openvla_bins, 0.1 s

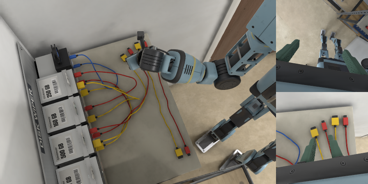R -13 -144 1082, -28 -19 94, 88 -45 17, 33. L 473 299 576, 0 35 94, -66 -71 27, 110. Camera 1030, 0 -36 -93

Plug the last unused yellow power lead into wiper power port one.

132 117 137 128 132 137 75 128 128 128 128 128 128 255
